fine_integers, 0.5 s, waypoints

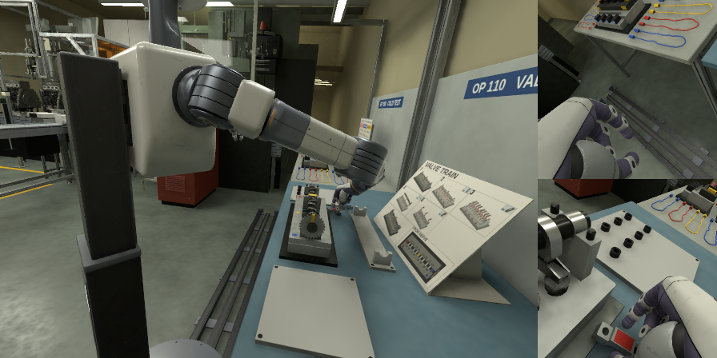R 656 -157 890, -16 20 -97, 61 79 6, 16, tips 15 25 124, 15 69 125, 6 43 74, -10 40 66, -22 39 60. L 545 420 1103, 0 0 -100, -95 -30 0, 0, tips 16 -48 121, 21 -80 125, 6 -43 74, -10 -40 66, -22 -39 59. Base. Camera -187 -659 1270, 65 71 -28, 75 -66 7
65637,-15716,89046,-9244,-27691,-2009,1586,1520,2523,12434,1515,6874,12530,618,4345,7413,-1001,4026,6591,-2175,3923,5963,54494,42009,110274,25282,-18617,16,0,1641,-4768,12105,2104,-8048,12510,601,-4322,7449,-991,-4001,6566,-2156,-3872,5910,0,0,0

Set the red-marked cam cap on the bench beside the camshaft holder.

65631,-15745,89054,-9250,-27692,-2005,274,1486,3430,12436,1581,5935,12544,619,4345,7442,-1003,4025,6597,-2156,3926,5974,54501,41982,110282,25283,-18617,17,0,1649,-4752,12111,2101,-8054,12507,599,-4323,7458,-993,-4002,6578,-2135,-3874,5914,6,2,1
